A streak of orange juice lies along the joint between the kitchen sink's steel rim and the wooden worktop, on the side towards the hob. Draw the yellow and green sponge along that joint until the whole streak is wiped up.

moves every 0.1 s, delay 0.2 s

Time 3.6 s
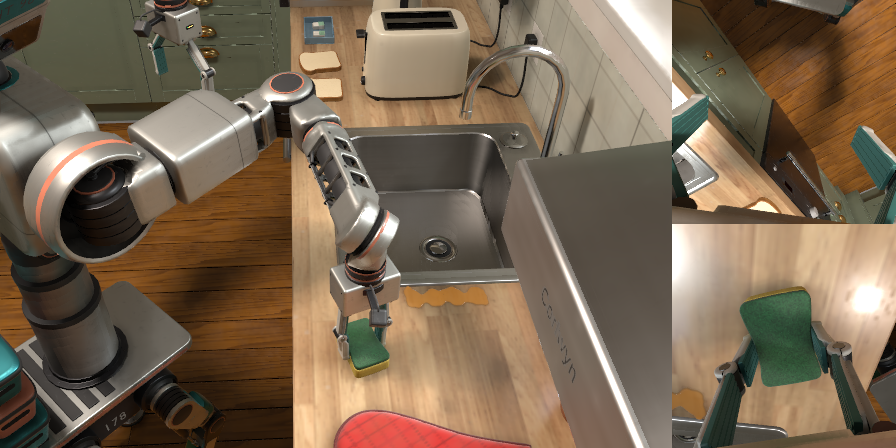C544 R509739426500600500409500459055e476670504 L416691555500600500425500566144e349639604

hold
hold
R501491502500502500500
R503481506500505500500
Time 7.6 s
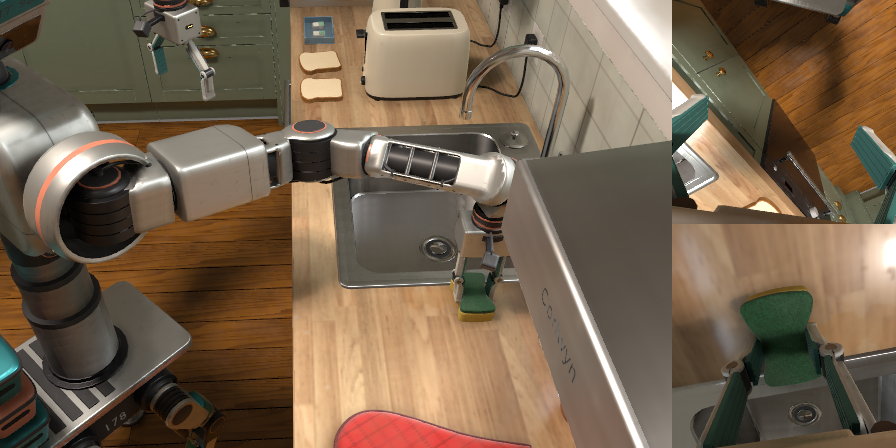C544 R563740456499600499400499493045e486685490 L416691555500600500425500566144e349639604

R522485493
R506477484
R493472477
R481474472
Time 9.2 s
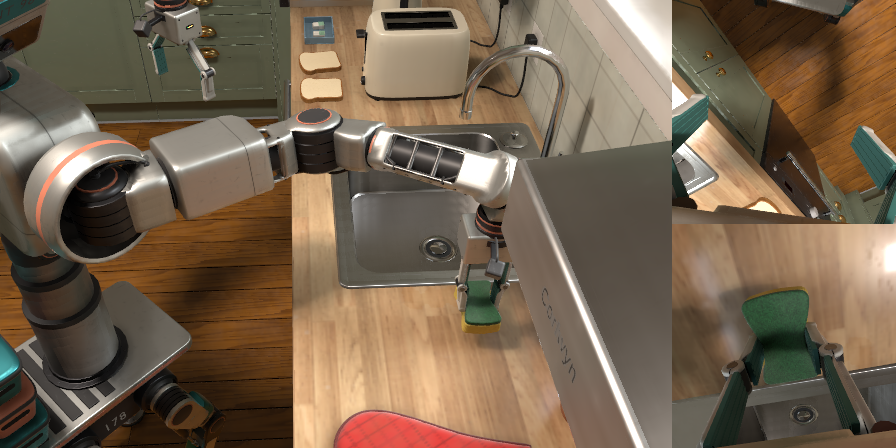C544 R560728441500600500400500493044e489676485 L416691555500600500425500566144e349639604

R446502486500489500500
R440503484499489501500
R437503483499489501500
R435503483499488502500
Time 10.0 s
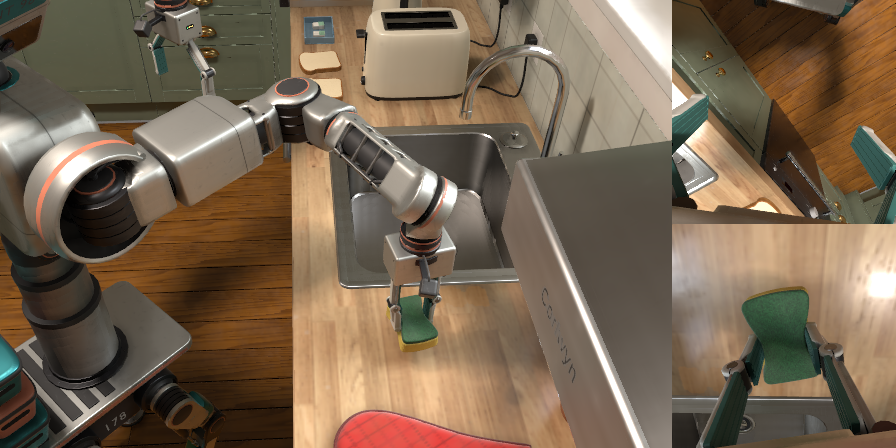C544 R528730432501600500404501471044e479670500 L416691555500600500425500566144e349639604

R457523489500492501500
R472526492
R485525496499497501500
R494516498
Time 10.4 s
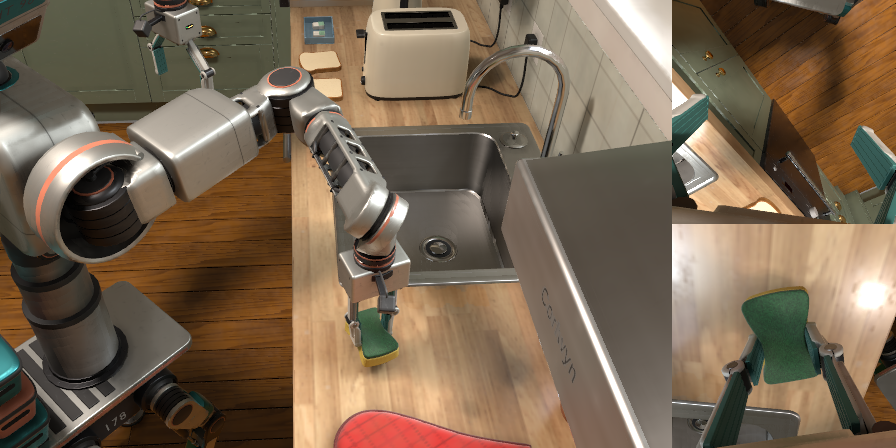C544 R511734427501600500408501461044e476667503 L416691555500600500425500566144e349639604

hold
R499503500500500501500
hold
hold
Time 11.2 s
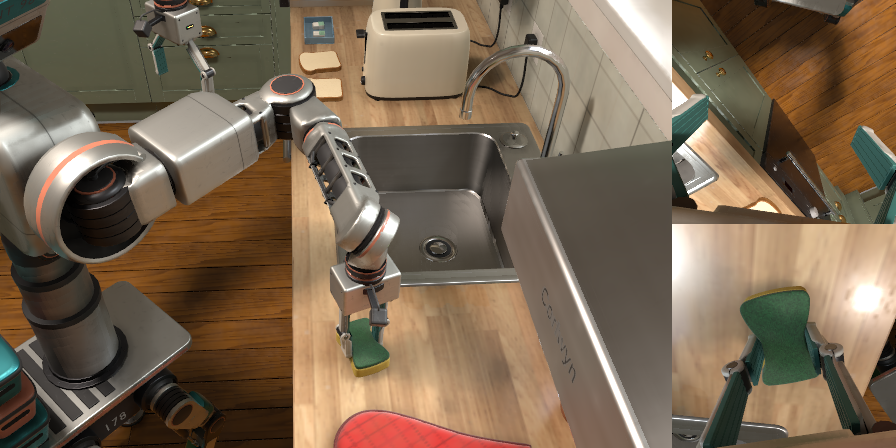C544 R509739426500600500409500459045e476671504 L416691555500600500425500566144e349639604

R500500500500500500537
hold
hold
R500498500
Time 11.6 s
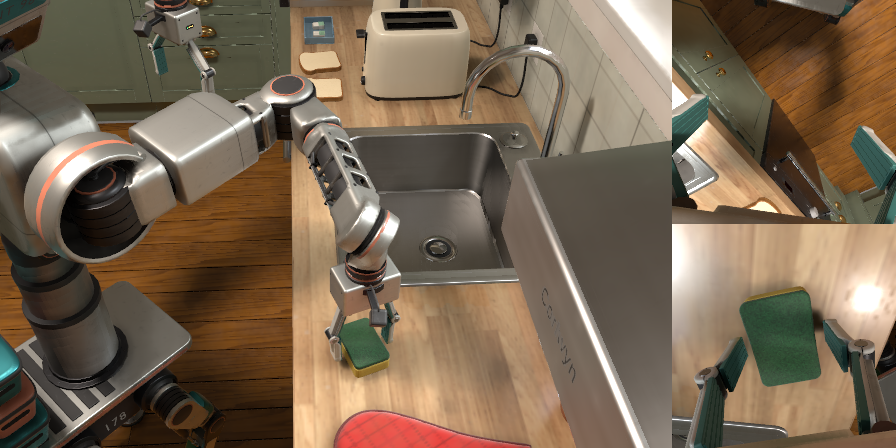C544 R509739426500600500409500459089e476671504 L416691555500600500425500566144e349639604

R500487500
R500473500
R500457500
R500448500
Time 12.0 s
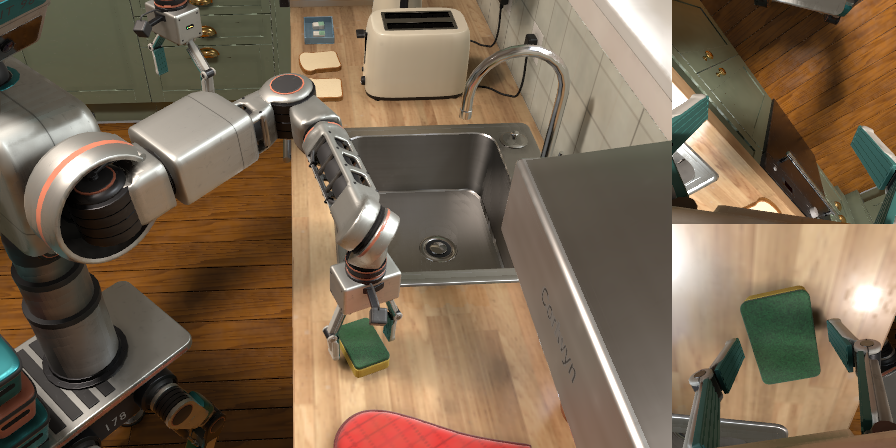C544 R509738426500600500409500459092e476671504 L416691555500600500425500566144e349639604

R500446500
R500451500
R500465499
hold
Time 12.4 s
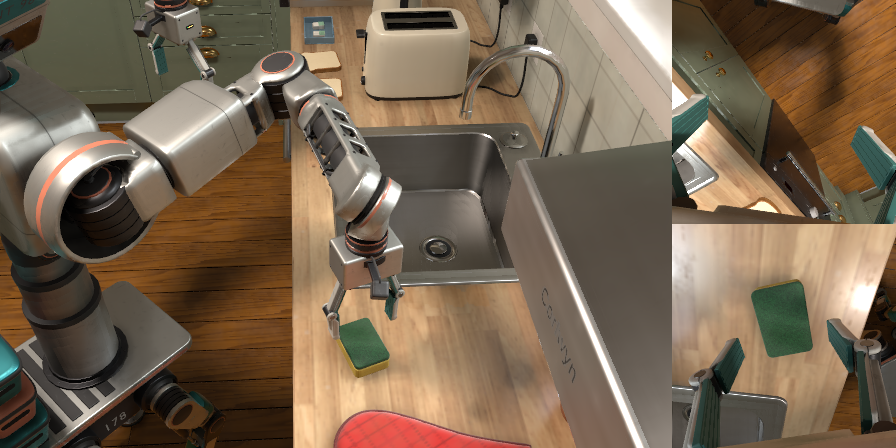C544 R509722426500600500409500459092e474659503 L416691555500600500425500566144e349639604

hold
hold
hold
hold
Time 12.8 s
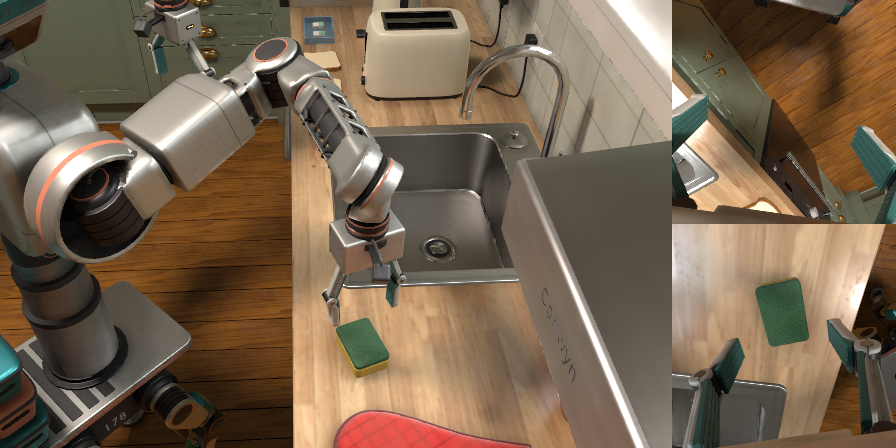C544 R509716426500600500409500459092e473653502 L416691555500600500425500566144e349639604

hold
hold
hold
hold
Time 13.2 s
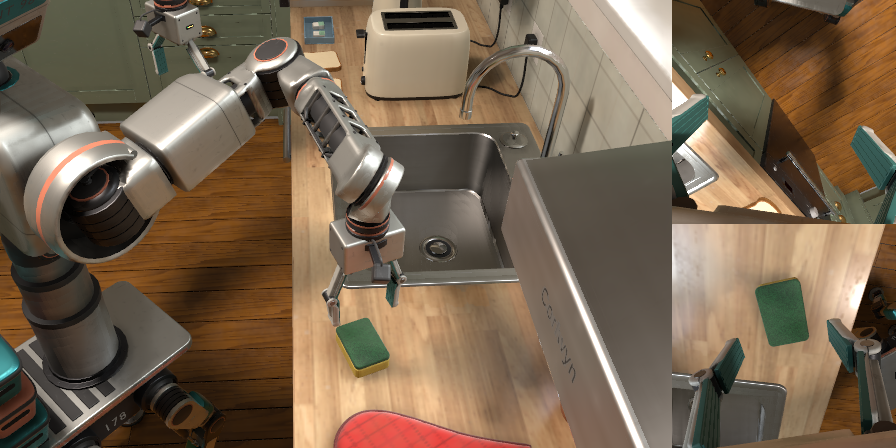C544 R509716426500600500409500459092e473653502 L416691555500600500425500566144e349639604

hold
hold
hold
hold
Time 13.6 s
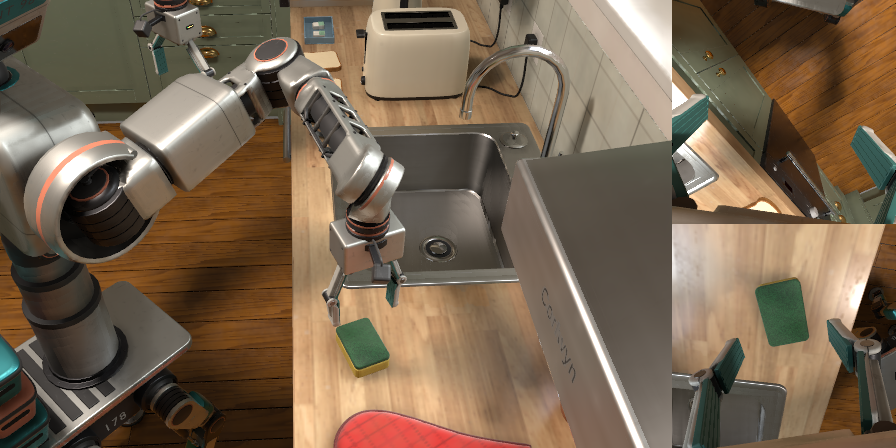C544 R509716426500600500409500459092e473653502 L416691555500600500425500566144e349639604

hold
hold
hold
hold
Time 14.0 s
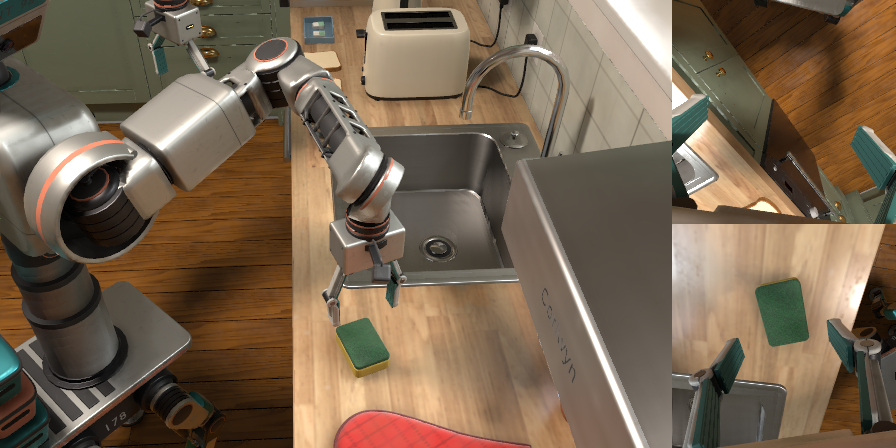C544 R509716426500600500409500459092e473653502 L416691555500600500425500566144e349639604

hold
hold
hold
hold
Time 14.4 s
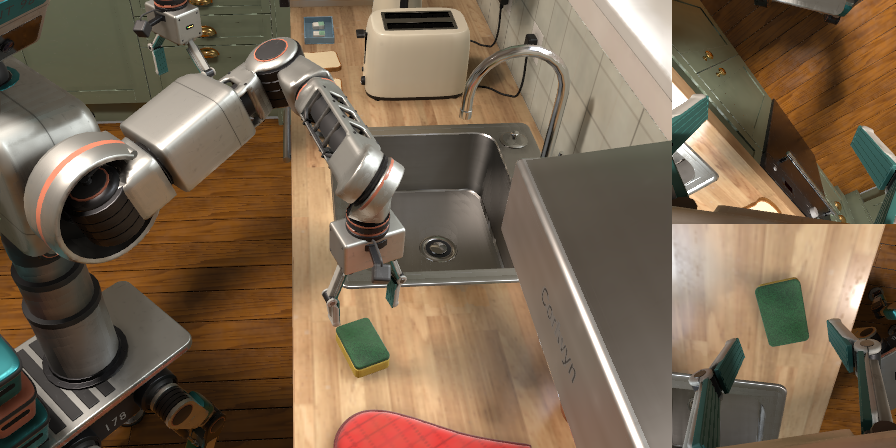C544 R509716426500600500409500459092e473653502 L416691555500600500425500566144e349639604

done
